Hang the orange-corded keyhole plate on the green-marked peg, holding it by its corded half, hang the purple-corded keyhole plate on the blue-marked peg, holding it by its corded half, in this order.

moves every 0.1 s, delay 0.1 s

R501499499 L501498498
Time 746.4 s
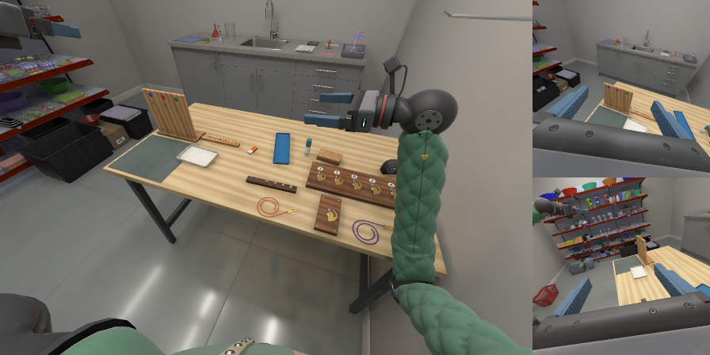C545 R530553360412515546546499589110e608657290 L382519387501528596599513495110e311520231

R501497499 L501496498
R501491498e499492501 L501491499e499495506
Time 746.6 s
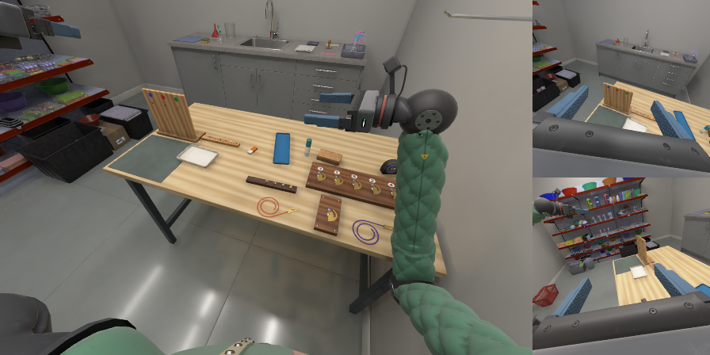C545 R530553361412516546546499589110e608657290 L382519387501528596599512495110e311520231

R501484498e498485500 L501483499e499487506
R501477498e498479501 L501476498e499481505
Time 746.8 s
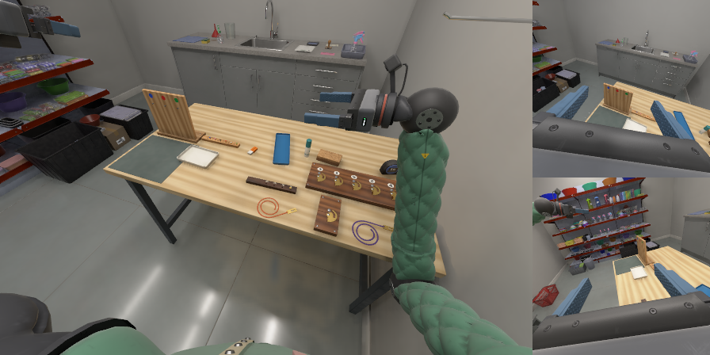C545 R530552360412516546546499589110e608658291 L382518387501528596599512495110e311521231

R501473498e499476505 L501472497e499480505
R501473499e500476505 L501473498e499480506
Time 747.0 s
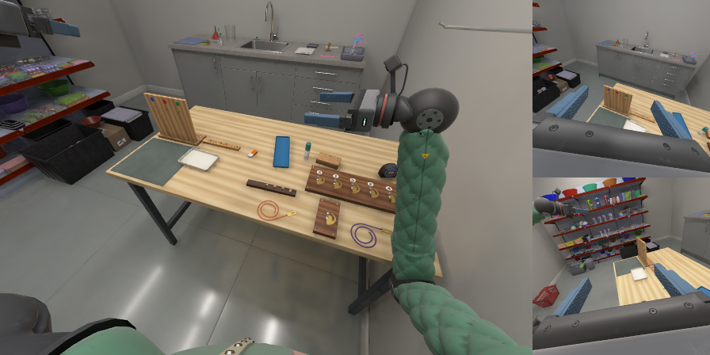C545 R530552360412515546546499589110e608658291 L382518387501528596599512495110e311521231

R501478499e499479502 L501477499e499481506
R501479499e498480500 L501479499e499482506
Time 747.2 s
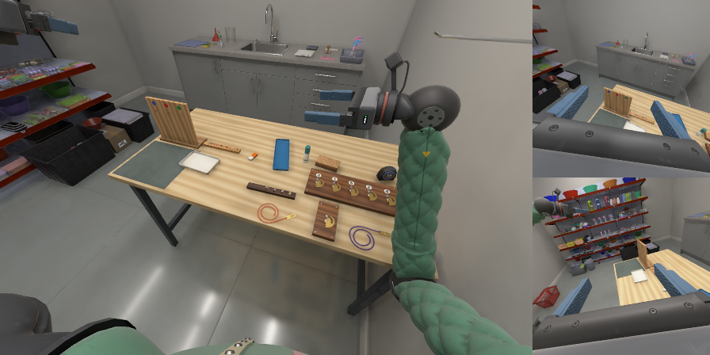C545 R530551361412516546546499589110e608657292 L382517387501528596599513495110e311521231

R501478499e498479500 L501478499e499482506
R501477498e499478501 L501476498e499480506
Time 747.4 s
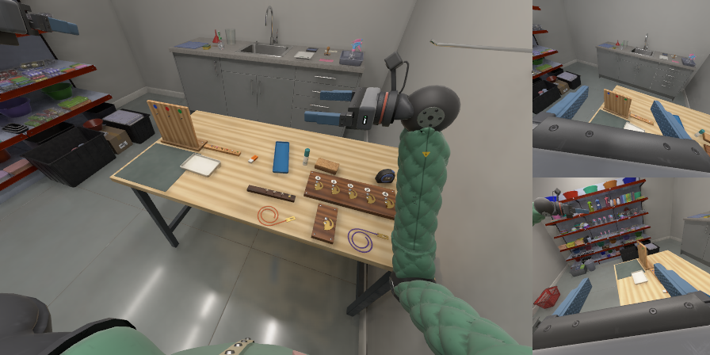C545 R530551360412516546546499589110e608657292 L382517387501528596599513495110e311521231

R501478498e499479501 L501477498e499481505
R502479498e498481501 L502479498e499482506
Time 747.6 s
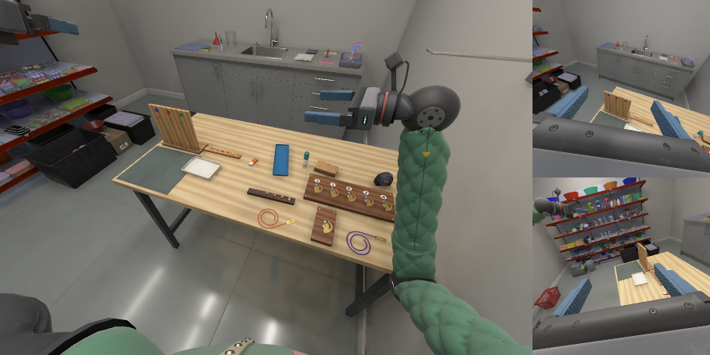C545 R530551360412516546546499589110e608657291 L382517387501528596599512495110e311521231

R502479499e498480501 L501478498e499482506
R501482499e498482497 L501482498e499483505
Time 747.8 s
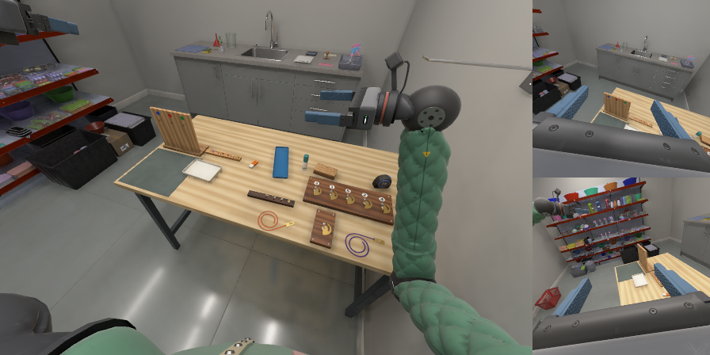C545 R530551360412515546546499589110e608657292 L382517387501528596599512495110e311521231

R501489498e497488495 L501488498e499487505
R501495498e497496497
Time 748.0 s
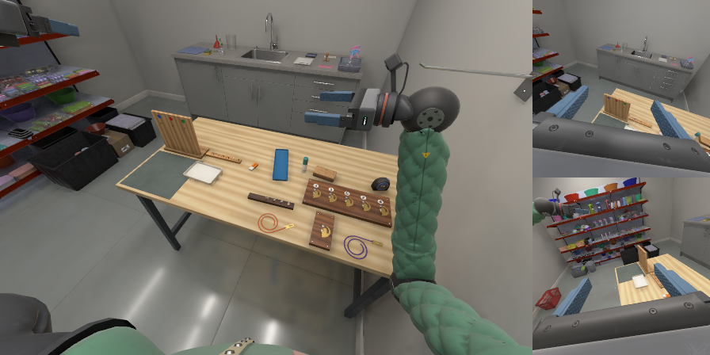C545 R530552360412516546546499589110e608658291 L382518387501528596599512495110e311521231

Re498500501
hold
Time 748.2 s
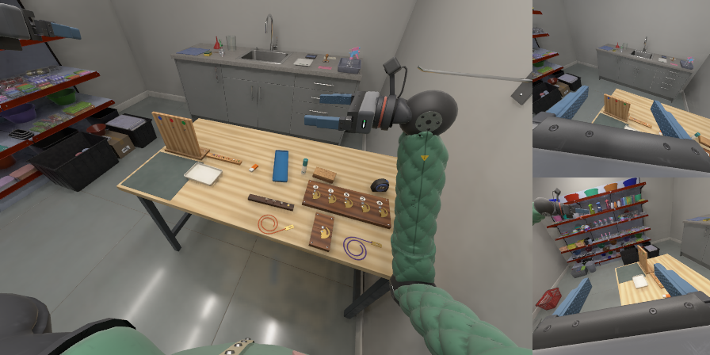C545 R530553360412516546546499589110e608658290 L382519387501528596599512495110e311520231

hold
hold
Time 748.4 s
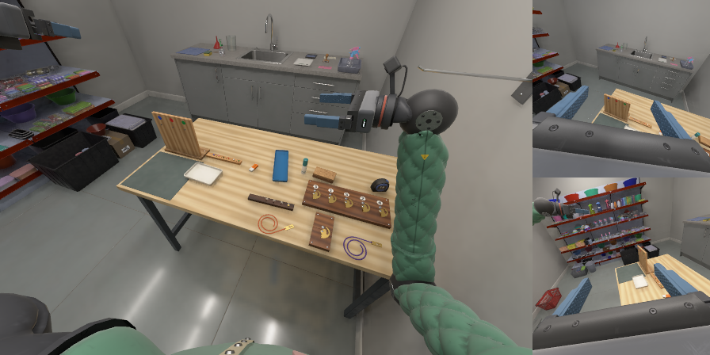C545 R530553360412516546546499589110e608657290 L382519387501528596599512495110e311520231

L504502499497501500460
L508507500493503499460
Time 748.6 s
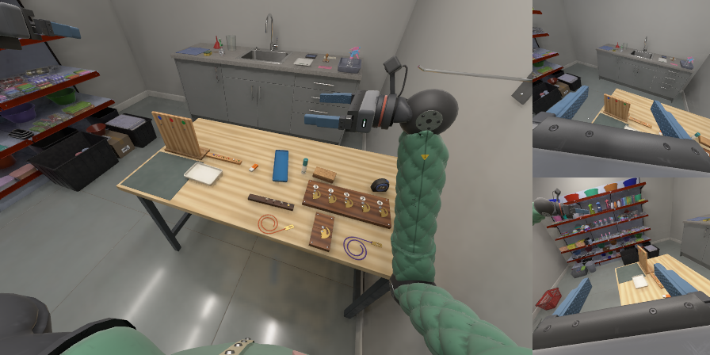C545 R530553360412516546546499589110e608657290 L382519387501529596599512495110e311520231

L517518502489505496460
R501499499 L525530504485506494460
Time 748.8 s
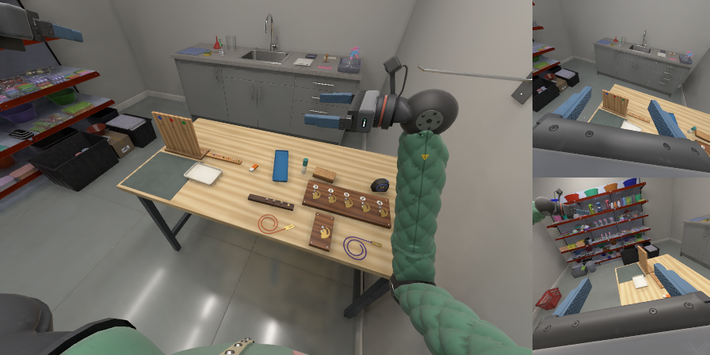C545 R530553360412516546546499589110e608657290 L384522387504535594599511491089e311519232

L535541505481507490462e495520543
L542548505479509487500e494532550
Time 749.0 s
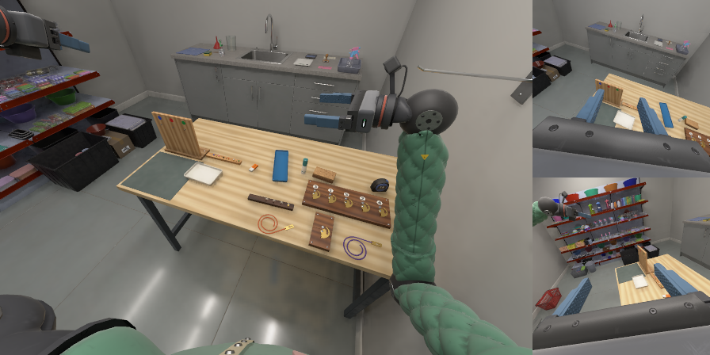C545 R530553361412515546546499589110e608657290 L390530389511546588599504486049e310520237

L546550503480510484500e495538549
L547549500482510483500
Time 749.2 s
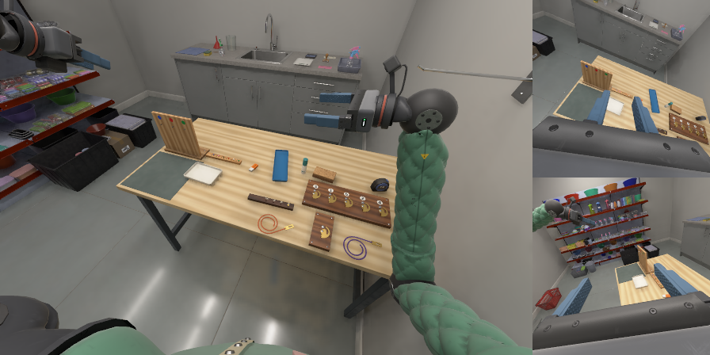C545 R530553361412516546546499589110e608657290 L399541390522558579597491479040e309526247

L549548498483511482500
L548545497485511482500
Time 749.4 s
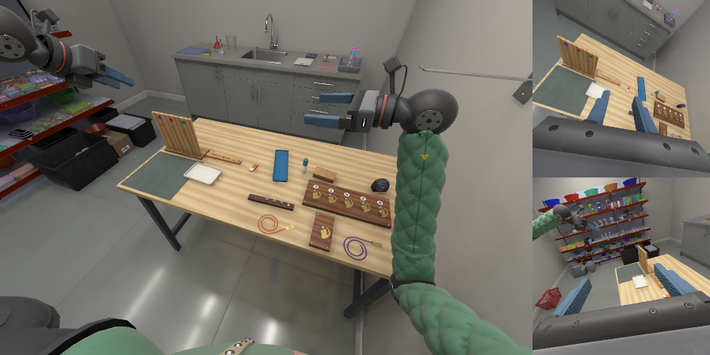C545 R530553360412516546546499589110e608657290 L410552390536564568593475474040e309533255

L550544495487512483500
L550545495489513484500
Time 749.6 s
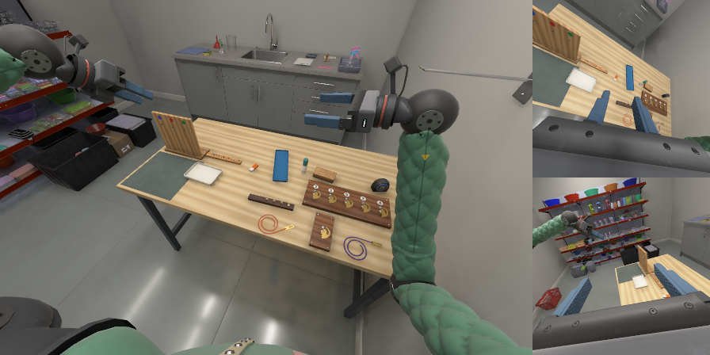C545 R530553360412516546546499589110e608657290 L420562389550565557587459471040e309540263

L548543495491513486500
L548543493493512489500
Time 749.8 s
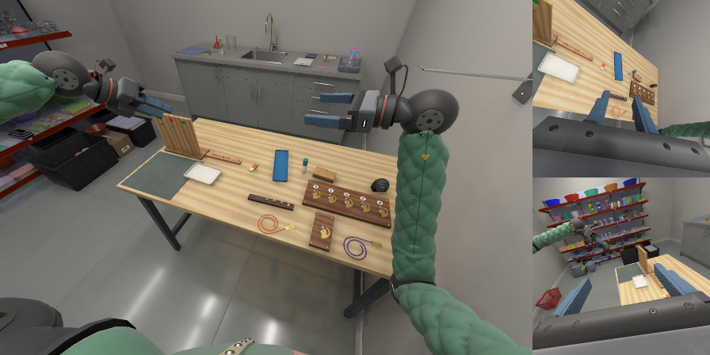C545 R530553360412516546546499589110e608657290 L431573388562563546578448466040e310548270

L549543491496512492500
L548542490498513495500
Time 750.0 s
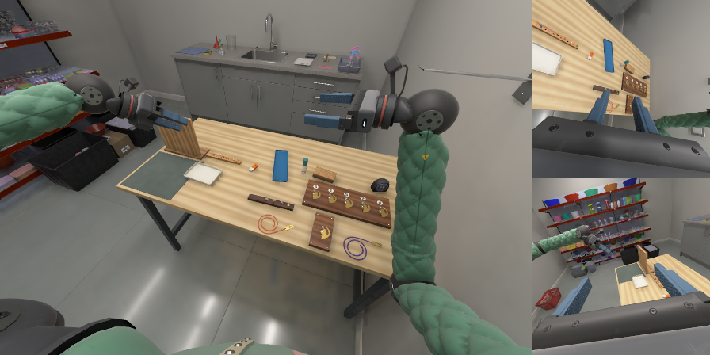C545 R530553360412516546546499589110e608657290 L441582387571560537571440462040e312557276

L547542489500513499500
L547542489501512503500
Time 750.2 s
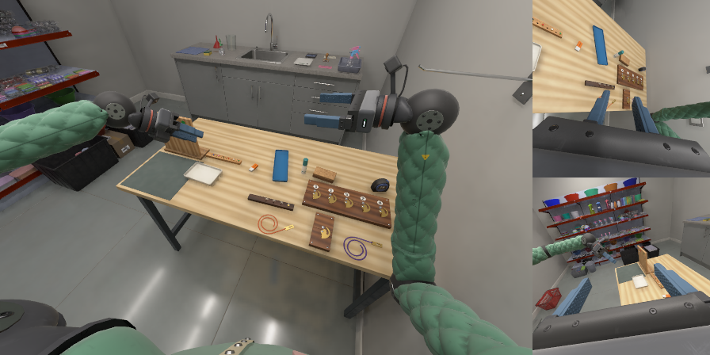C545 R530553360412516546546499589110e608657290 L451592385576558529565438456040e315567283

L548543488503512508500e526548539
L547544487504513511500e530545540
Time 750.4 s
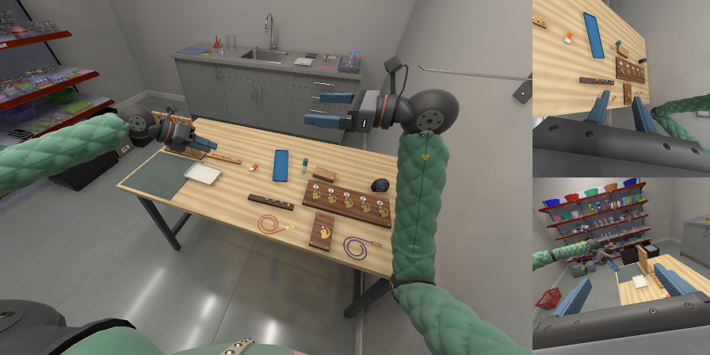C545 R530553360412516546546499589110e608657290 L462602382576560523562440450040e319578290

L545542486505513513500
L545543484506512515500
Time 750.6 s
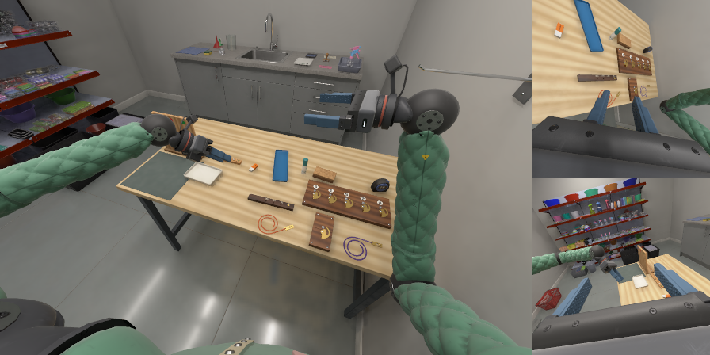C545 R530553360412516546546499589110e608657289 L471612380573566518562448441040e325587298

L544542483507512517500
L543542483507512518500
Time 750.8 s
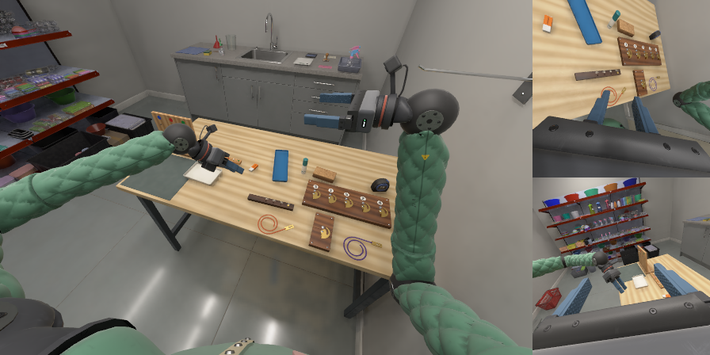C545 R530553360412516546546499589110e607657289 L481621376566573515562458433040e333596306

L543542482507512518500
L544542482507513518500
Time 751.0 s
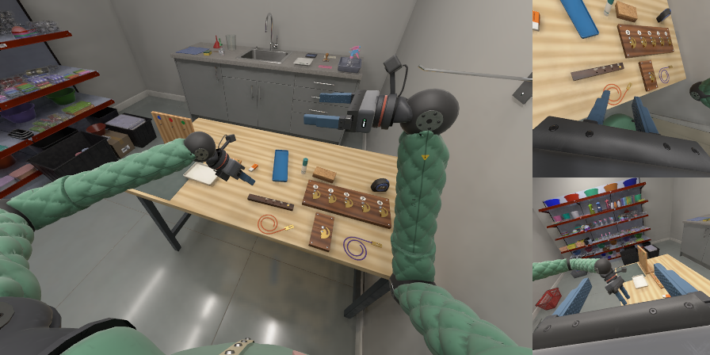C545 R530553360412516546546499589110e607657289 L490631372557581513560470425040e342603314

L542540481507512517500
L543541479507512515500
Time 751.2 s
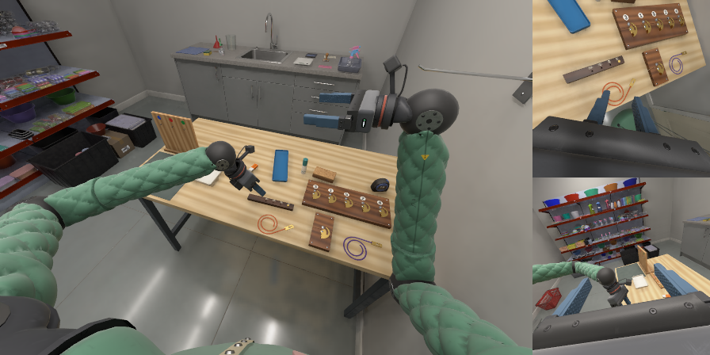C545 R529553360412516546546499589110e607657289 L499640369548587513555482419040e352610322

L542542479506512512500
L539541480505512510500
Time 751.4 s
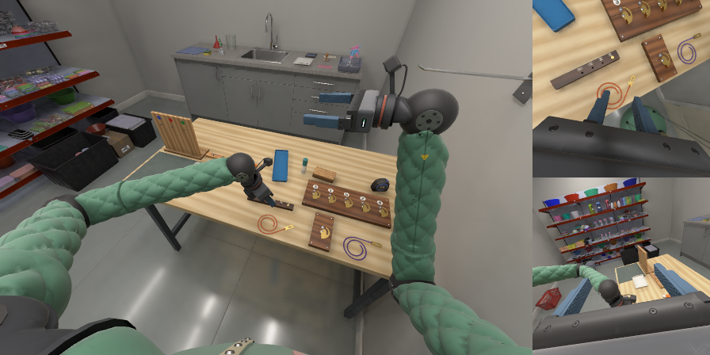C545 R529553359412516546546499589110e607657289 L508650364540591514549492413040e362616328

L533537482504510507500
L525531487503508503500
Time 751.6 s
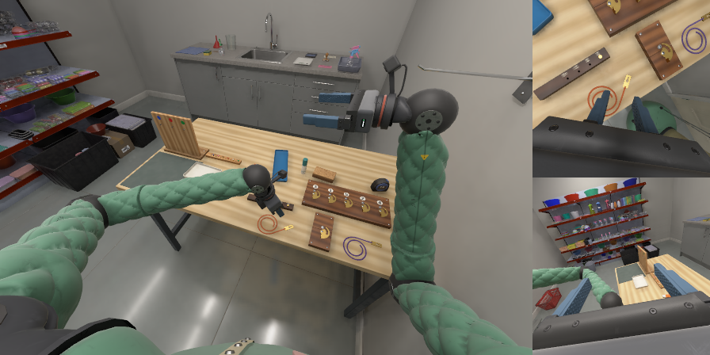C545 R529553359412516546546499589110e606657290 L516659360535593513541498409040e372621332

L514522493501505501500
L507513496
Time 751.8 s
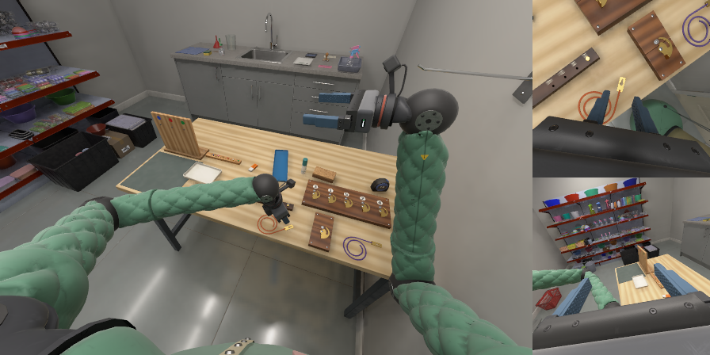C545 R529553359412515546546499589110e606657290 L520665358534593513536500407040e377625333

L503507498
L502503499
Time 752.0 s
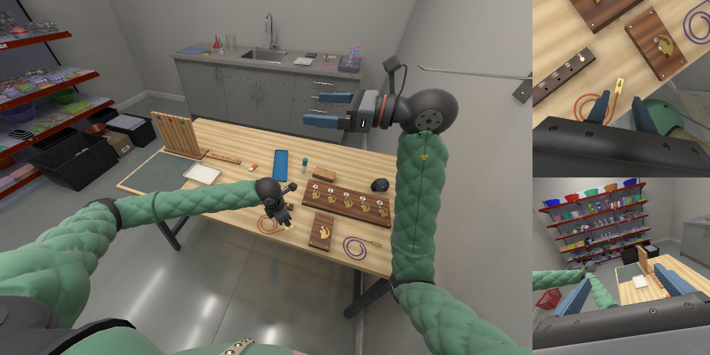C545 R529553359412515546546499589110e606657290 L522668357534593513536500407040e379626333

hold
hold
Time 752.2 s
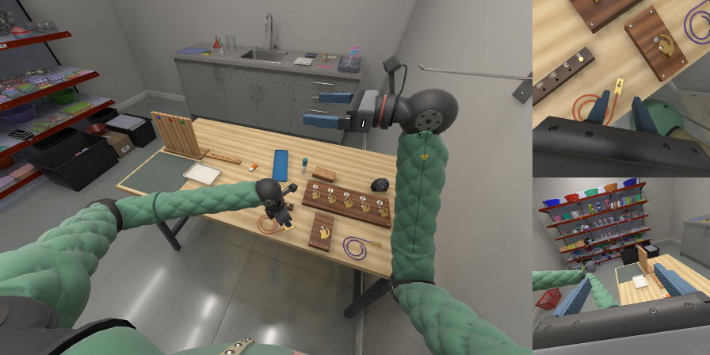C545 R529553359412515546546499589110e606657290 L522669357534593513536500407040e379627333

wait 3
L500497498
hold
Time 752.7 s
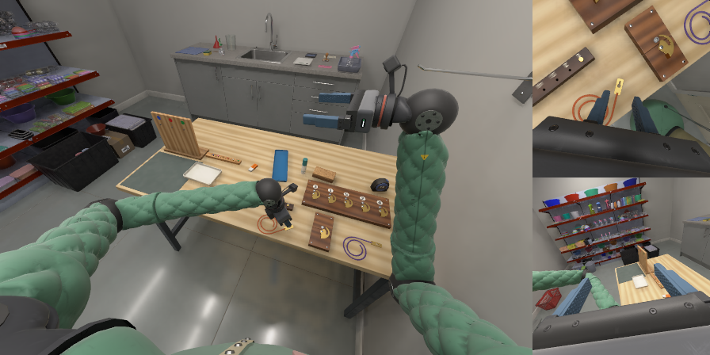C545 R529553359412515546546499589110e606657290 L522669357534593513536500407040e379627333

hold
hold
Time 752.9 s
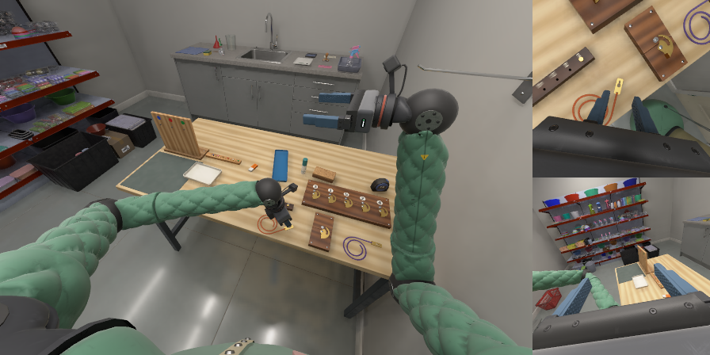C545 R529553359412515546546499589110e606657290 L522668357534593513536500407040e379627333

L501505500501501500500
L503512501
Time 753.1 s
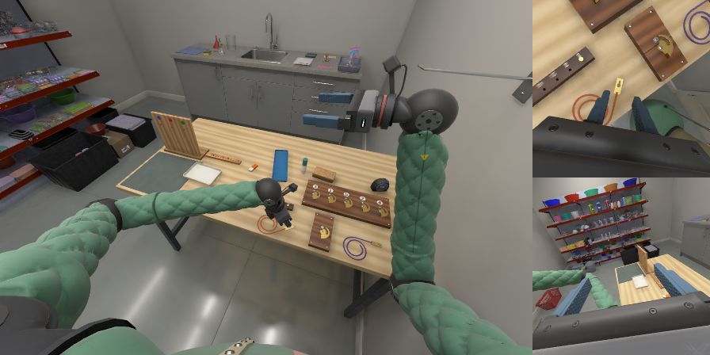C545 R529553359412515546546499589110e606657290 L522669357534593513536500407040e379627333

L505520502500501501500
L506526504500502501500e509512496
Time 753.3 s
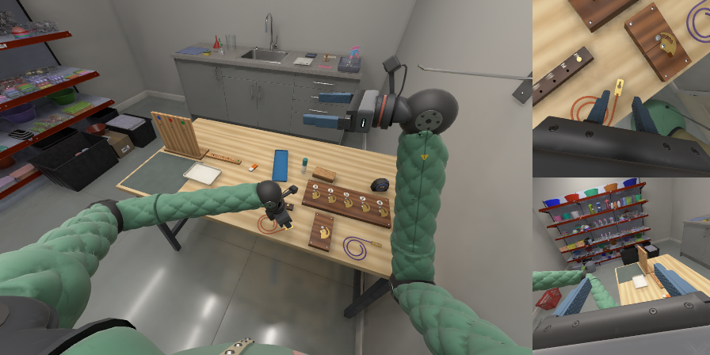C545 R529553359412515546546499589110e606657290 L523672358534593513535500406040e379627333

L506525503
L503519501
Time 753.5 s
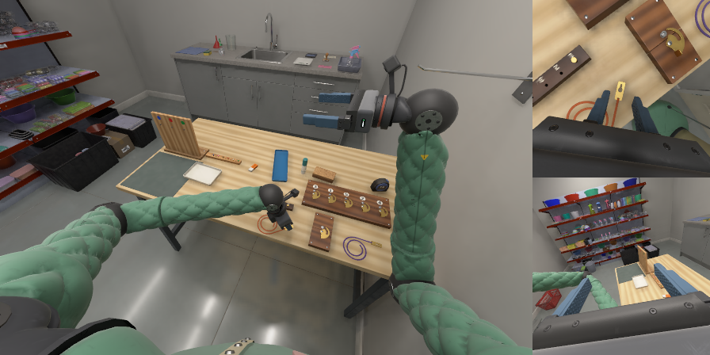C545 R529553359412515546546499589110e606657290 L524679359534593512534500406040e381630332

L502514501
L501510500
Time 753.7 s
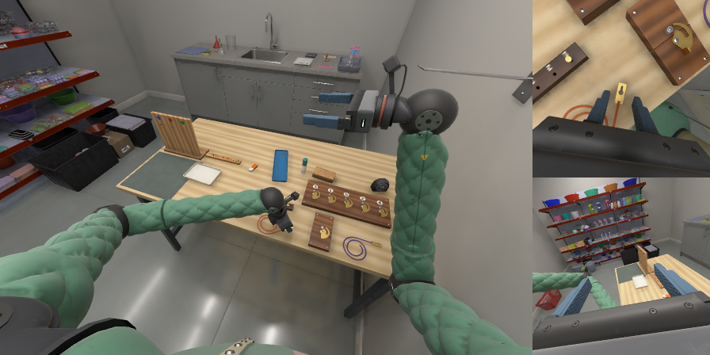C545 R529553359412515546546499589110e606657289 L524683359534593512533500406040e382632331

L501507499
L500505499
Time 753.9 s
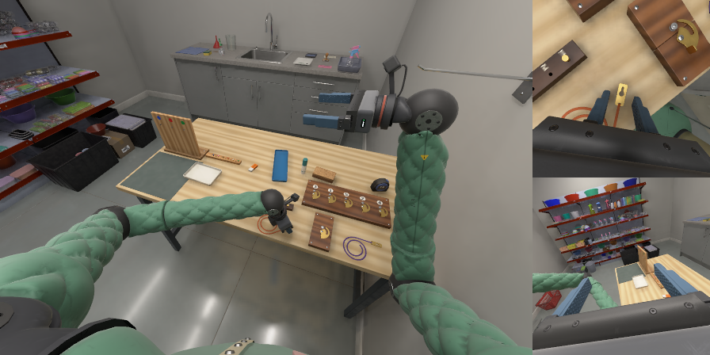C545 R529553359412515546546499589110e606657290 L525685360534593512533500406040e382632331

L500503499
hold
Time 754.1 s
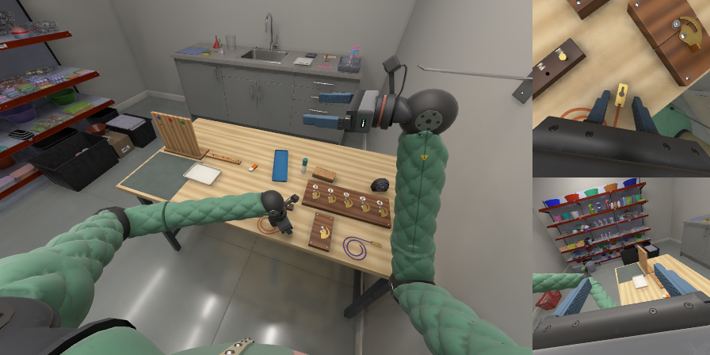C545 R529553359412515546546499589110e606657290 L525686360534593512533500406040e383633330

L501501499
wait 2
L500501499501500500460
hold
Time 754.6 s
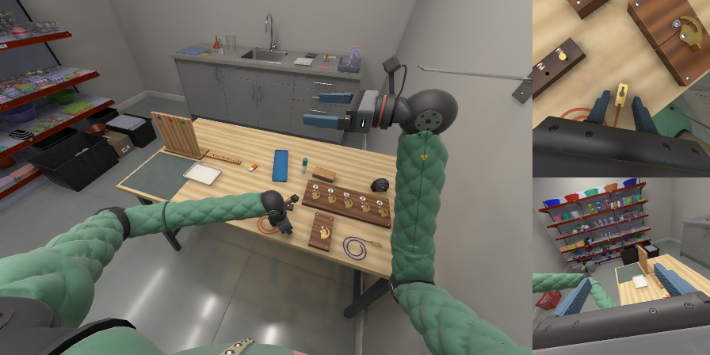C545 R529553360412515546546499589110e606657290 L525686360534593512533500406040e383633330

L500501499500500500500
L500501501
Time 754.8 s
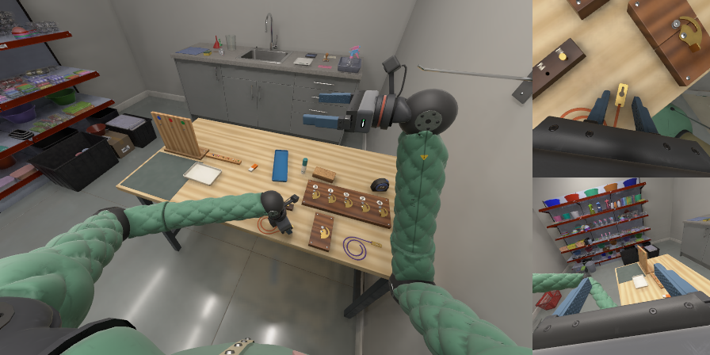C545 R529553360412515546546499589110e606657290 L525686359534593512533500406030e382633330

hold
hold
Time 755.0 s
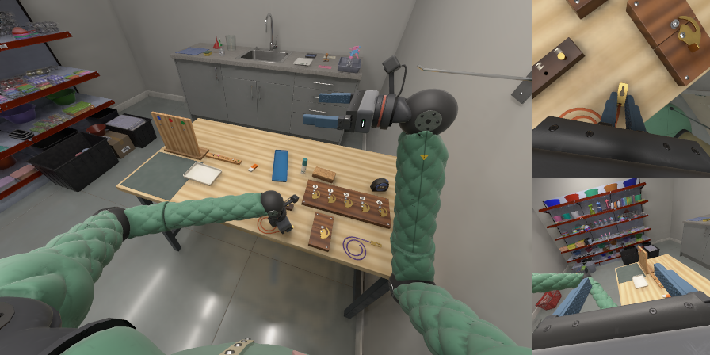C545 R529553360412515546546499589110e606657290 L525686360534593512533500406015e382633331

L500496500
L500489500
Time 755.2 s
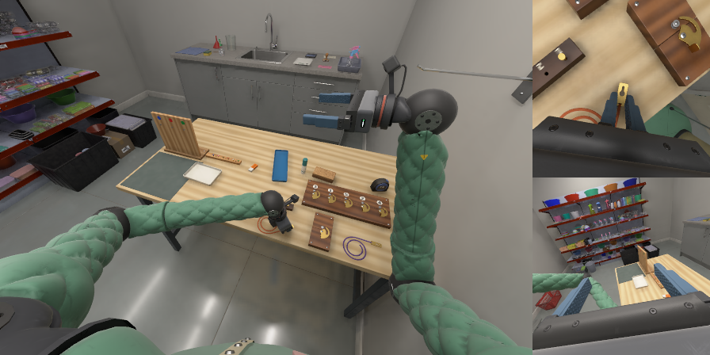C545 R529553360412515546546499589110e606657290 L525686360534593512533500406015e383633330

L498476502
L494464505501499500500
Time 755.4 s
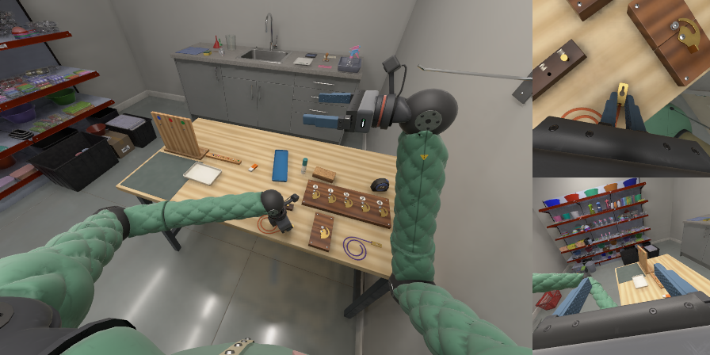C545 R529553360412515546546499589110e606657290 L525684360534593512533500406015e382632331

L487455512504497498500
L479452521508495495500e476482498
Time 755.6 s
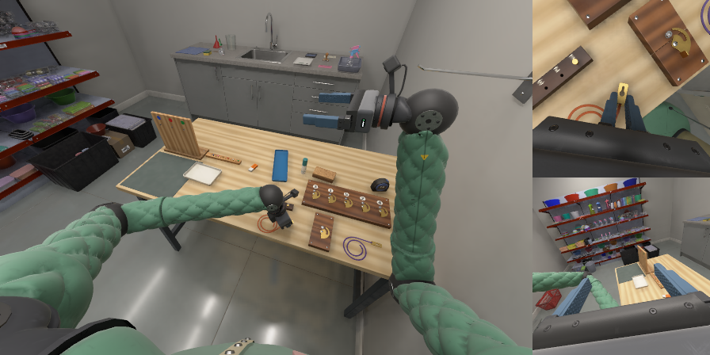C545 R529553359412515546546499589110e606657289 L523677361534593513534501406015e381629332

L470453529512493492500e465483489
L464459535515491489500
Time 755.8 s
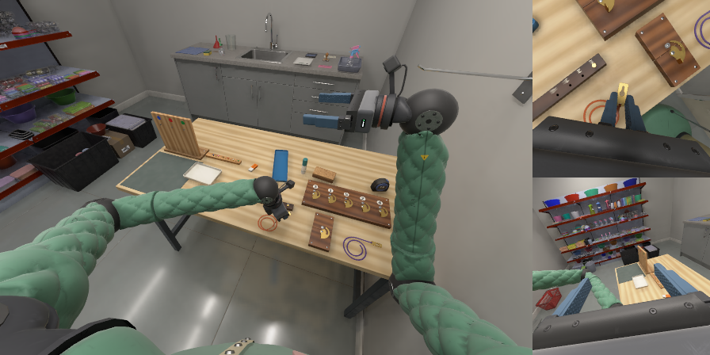C545 R529553359412515546546499589110e606657289 L519667365536591520538505408015e375625332

L459465538517490487500
L456469539518489486500
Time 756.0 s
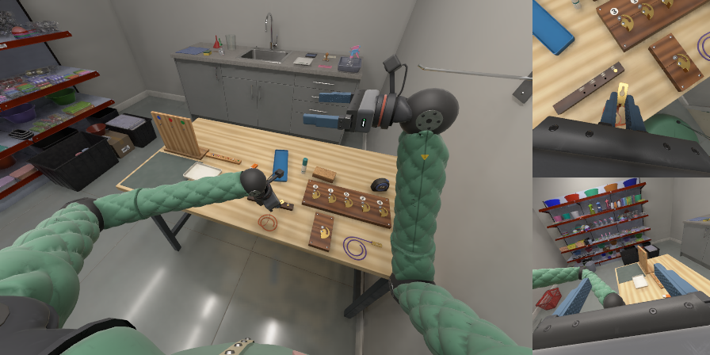C545 R529552359412515546546499589110e606657290 L512657373542585532544511411015e366621329

L453474540518489486500
L452478540518489485500e462493460
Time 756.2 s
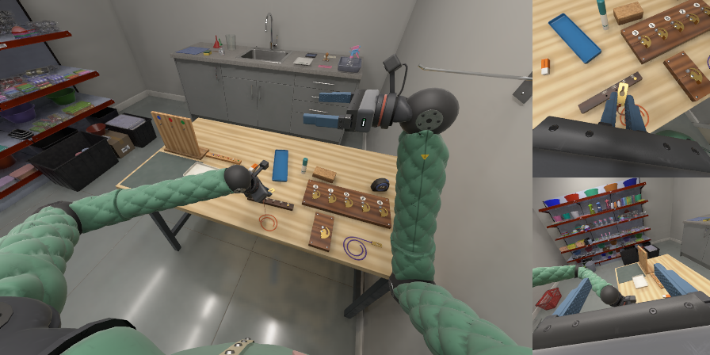C545 R529552359412516546546499589110e607657290 L502651382547576545553517417015e356617322

L449481540518489485500e466497458
L449483537517489485500e473500460
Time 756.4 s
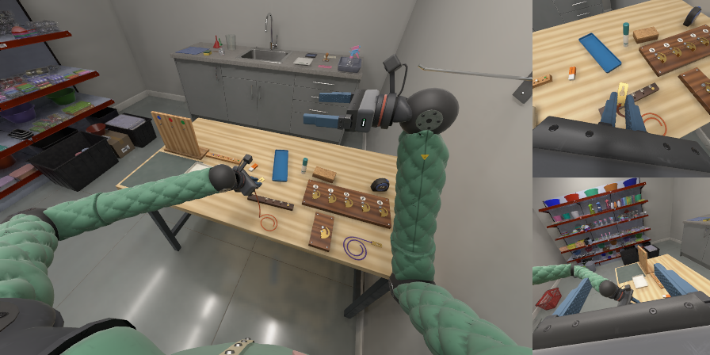C545 R529552359412516546546499589110e607657290 L492646391551564558561521424015e347615313

L447485538517490485500e478505460
L447487538516491486500e485512461
